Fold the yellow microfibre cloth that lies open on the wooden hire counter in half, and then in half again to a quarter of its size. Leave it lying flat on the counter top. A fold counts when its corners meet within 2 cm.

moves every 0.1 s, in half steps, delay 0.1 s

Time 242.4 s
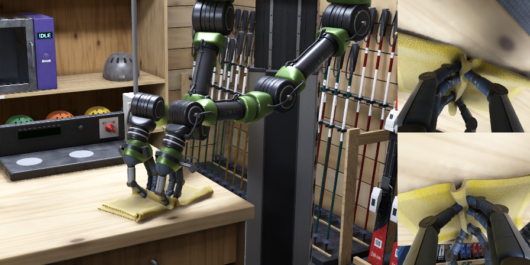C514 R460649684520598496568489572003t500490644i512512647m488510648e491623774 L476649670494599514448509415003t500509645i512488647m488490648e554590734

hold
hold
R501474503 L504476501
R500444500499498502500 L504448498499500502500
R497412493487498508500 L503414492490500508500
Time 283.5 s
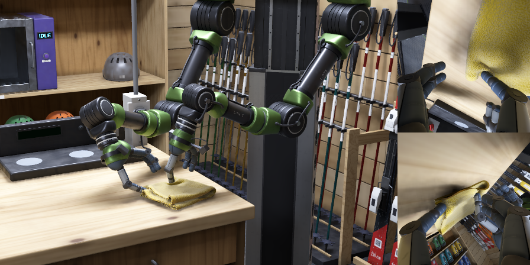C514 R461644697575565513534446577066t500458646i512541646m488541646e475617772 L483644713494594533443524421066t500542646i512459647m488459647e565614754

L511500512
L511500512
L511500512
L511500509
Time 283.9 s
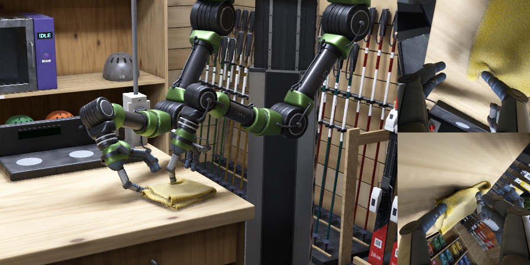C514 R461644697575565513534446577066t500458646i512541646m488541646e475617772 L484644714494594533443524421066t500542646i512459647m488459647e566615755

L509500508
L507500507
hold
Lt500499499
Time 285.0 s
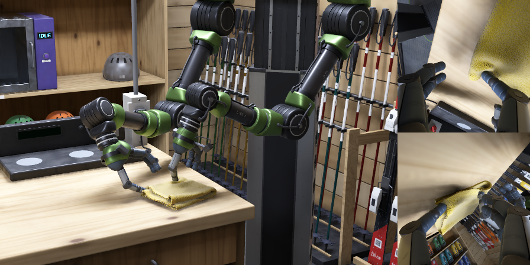C514 R461644697575565513534446577066t500458646i512541646m488541646e475617772 L485644716495595532443523421066t500542645i512459647m488459647e567616756

L483508547444508472500
L487528542449508476500
L493536529465506484500
L498540513
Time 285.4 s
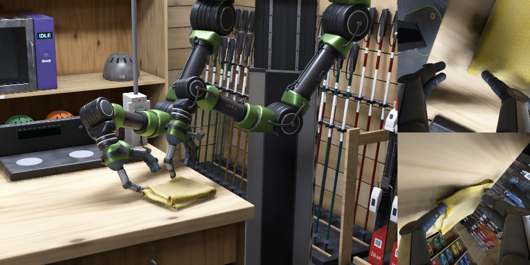C514 R461644697575565513534446577066t500458645i512541646m488541646e475617772 L483643720506599510442512419066t500542646i512459647m488459647e563617764

L501532506
R501500498
R499500497
R496500495 L503506502
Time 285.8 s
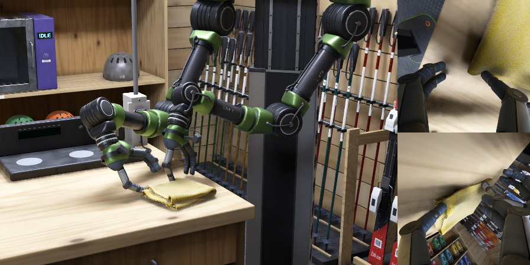C514 R461644697575565513534446577066t500458645i512541646m488541646e475617772 L483649722511599498441505419065t500542646i512459647m488459647e564618768

R494500494
R496500492 L503506502501500498500
R496502492 Lt500501500
R497502493t500497500
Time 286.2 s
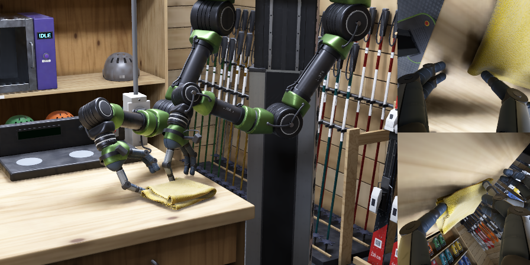C514 R460644696575565513534446577065t500458645i512541646m488541646e474616771 L483649722511599498441504419065t500542645i512459647m488459647e564619768

R496502495
hold
hold
hold
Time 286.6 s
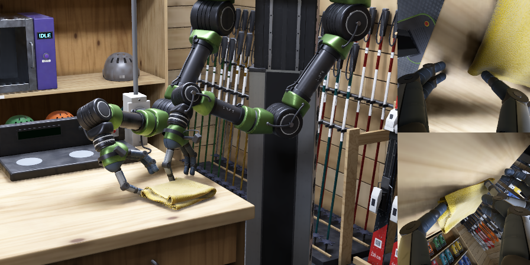C514 R459644695575565513534446577065t500459645i512541646m488541646e474615770 L483649722511599497441504419066t500542645i512459647m488459647e564619768

Rt500496500
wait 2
Lt500501501
R501502498t500496500
R499504497
R498504496
R496502495t500495500 Lt500502500
R496502495
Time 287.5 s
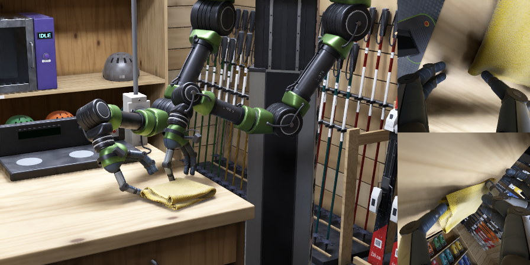C514 R459645695575565513534446577064t500460645i512541646m488541646e473615770 L483649722511599497441504419066t500542646i512459647m488459647e564619768

hold
Rt500494500
R500496500t500493500
R502490501t500493501
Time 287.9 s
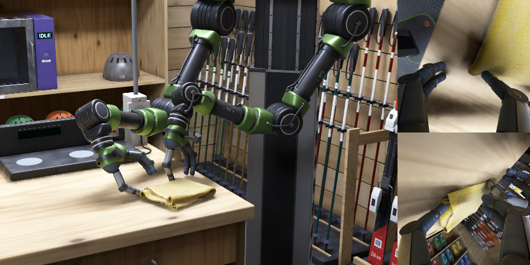C514 R458645694575565513534446577064t500459645i512541646m488541646e473614769 L483649722511599497441504419066t500542645i512459647m488459647e564619768

R503484502t500493501
R505482503
R505484503
Rt500502499
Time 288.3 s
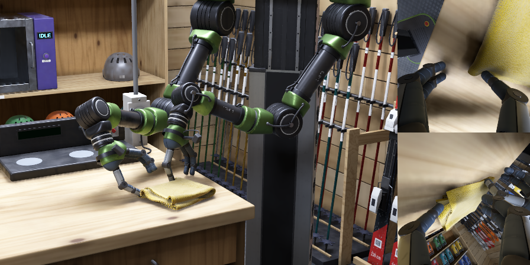C514 R458643694575565513534446577071t500453646i512541646m488541646e473614769 L483649722511599497441504419066t500542645i512459647m488459647e564619768

Rt500505499
hold
Rt500503500
Lt500502501
R501498503
R497496505
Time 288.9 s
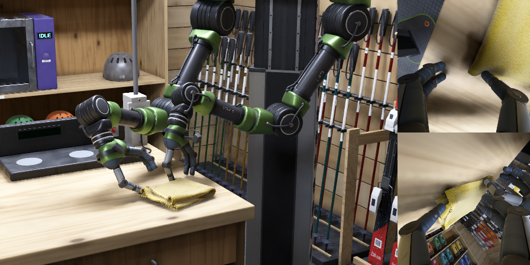C514 R458642694575565513534446577066t500458645i512541646m488541646e473614769 L483649722511599497441504419066t500542645i512459647m488459647e564619768

R491496511
R486496514
R482496519 L503502502
R480496523 L503494502t500502500
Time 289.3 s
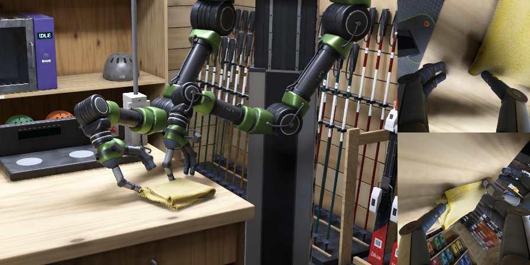C514 R457641695575565513534446577066t500458645i512541646m488541646e472614769 L483649722511599497441504419066t500542646i512459647m488459647e564619768

R481496525 L502484501
R482496527 L503474499
R487496523 L503472499
R493496517 L503478502t500499500
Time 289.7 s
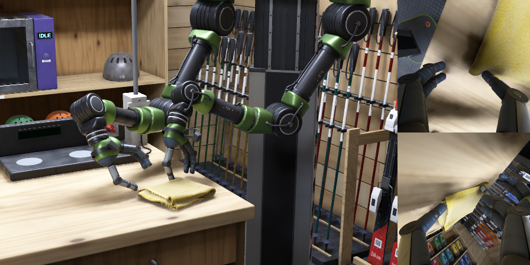C514 R454641699575565513534446577066t500458645i512541646m488541646e471614771 L483647722512599498441505419067t500543646i512459647m488459647e563618768

L503488502
hold
hold
hold
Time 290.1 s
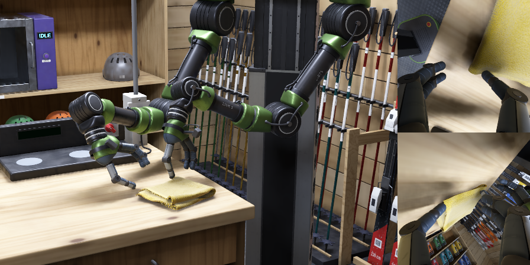C514 R453641701575565513534446577066t500458645i512541646m488541646e471615772 L483645722512599498441505419067t500543646i512459647m488459647e563618767

R512500503 L518484481522496517500
R523502506 L537472460539494531500
R530506508 L561470435544494534500
R532508507 L574478422533496527500
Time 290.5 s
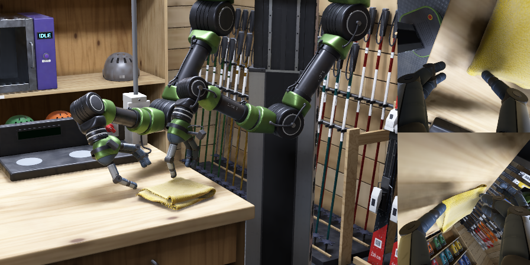C514 R453641701575565513534446577066t500458645i512541646m488541646e471616773 L484643720505600507442509419066t500543646i512459647m488459647e565618764

R526510505 L578492420
R514512504 L571506427
R507516504 L551522450
R503516502 L532534471
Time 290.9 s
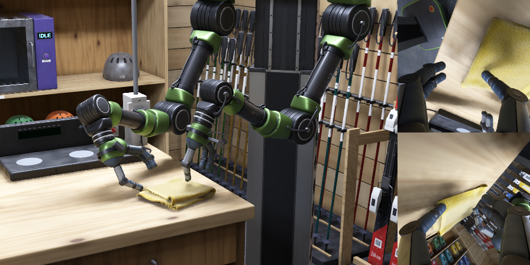C514 R458643702575565513534446577066t500458645i512541646m488541646e474618774 L496641707494598521442514420066t500543646i512459647m488459647e572620757

R501512498 L515530488
R499504497 L508518496500500500500
R496502495
R494500494t500498500
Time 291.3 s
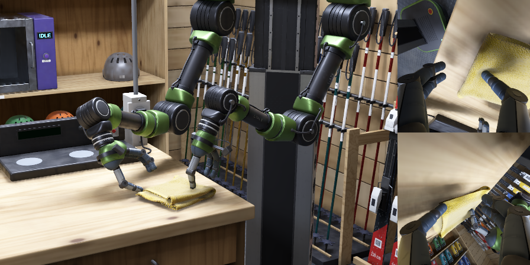C514 R457645702575565513534446577064t500460645i512541646m488541646e474618774 L499645704494598521442514420066t500542646i512459647m488459647e575621756

R494500491
R494500491t500497500
R492500490t500496500
R492500490 Lt500500499
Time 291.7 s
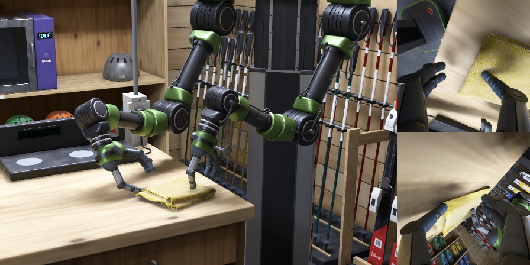C514 R456645700575565513534446577063t500460645i512541646m488541646e473617773 L499646704494598521442514420066t500542646i512459647m488459647e575621756

R494500491t500495500
R496500492
Rt500494500
R499500497
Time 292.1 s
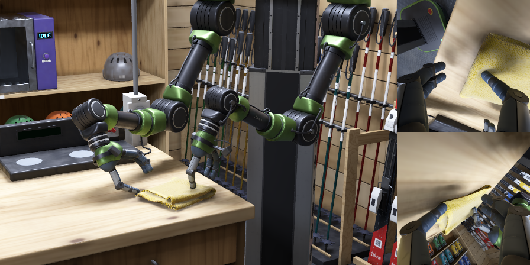C514 R455645699575565513534446577064t500460645i512541646m488541646e472615772 L499646704494598521442514420066t500542645i512459647m488459647e575621756

Rt500494501 Lt500500501
Rt500493501
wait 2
R502496501t500493500 L503492499
R503490502t500492500 L501482498502500501500
R502482501 L492470487506498502500
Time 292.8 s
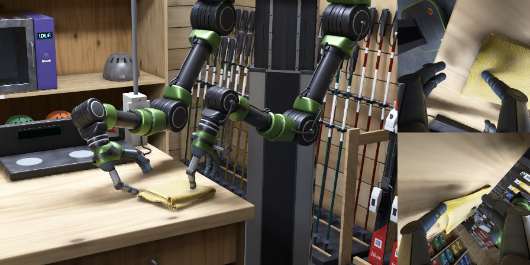C514 R455645698575565513534446577065t500459646i512541646m488541646e472615771 L499645704494598521442514420066t500542646i512459647m488459647e575621756

R504478498 L477464473512496503500
R508474488t500498500 L455468453516494506500
R514476478t500503500 L437476439519492508500
R520484470t500505499 L427488429519492508500
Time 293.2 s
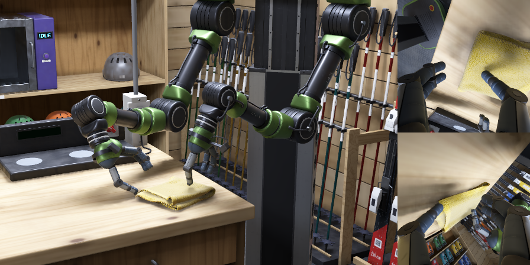C514 R455642698575565513534446577072t500452646i512541646m488541646e472615771 L495641700492596526443517420066t500542646i512459647m488459647e571617751

R522492467 L426496431519492508500
R522500471t500503500 L437506443
R519502479 L452510456508496503500
R515502488 L472510477
